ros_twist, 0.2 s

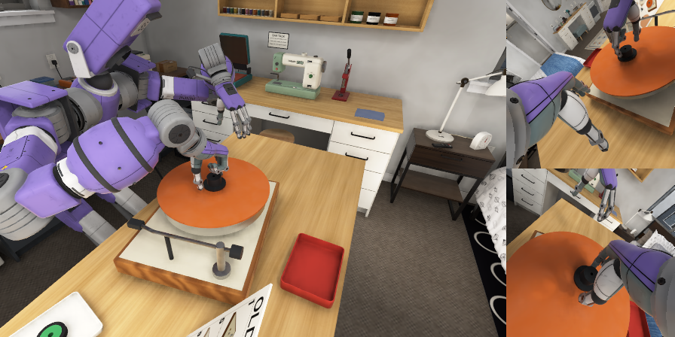R 509 -150 1019, 0 0 -100, 34 94 0, 38, tips 15 12 124, 14 85 125, 6 44 74, -10 40 66. L 484 80 1053, 0 0 -100, -82 57 0, 96, tips 15 12 123, 21 -106 124, 4 -106 125, -13 -107 122. Base. Camera 741 -649 1423, -19 80 -56, 97 25 3

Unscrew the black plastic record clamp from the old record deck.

right_twist: {linear: {x: 0.014, y: 0.046, z: -0.009}, angular: {x: 0.00, y: 0.00, z: 0.00}}
right_gripper: {position: 0.036}
right_thumb: {thumb_x: 0.000, thumb_y: 0.000, thumb_z: 0.000}
right_index: {index_x: -0.002, index_y: -0.010, index_z: 0.000}
right_middle: {middle_x: 0.000, middle_y: 0.000, middle_z: 0.000}
right_ring: {ring_x: 0.000, ring_y: 0.000, ring_z: 0.000}
left_twist: {linear: {x: 0.000, y: 0.000, z: 0.000}, angular: {x: 0.00, y: 0.00, z: 0.00}}
left_gripper: {position: 0.096}
left_thumb: {thumb_x: 0.000, thumb_y: 0.000, thumb_z: 0.000}
left_index: {index_x: 0.000, index_y: 0.000, index_z: 0.000}
left_middle: {middle_x: 0.000, middle_y: 0.000, middle_z: 0.000}
left_ring: {ring_x: 0.000, ring_y: 0.000, ring_z: 0.000}
cmd_vel: {linear: {x: 0.000, y: 0.000}, angular: {z: 0.00}}
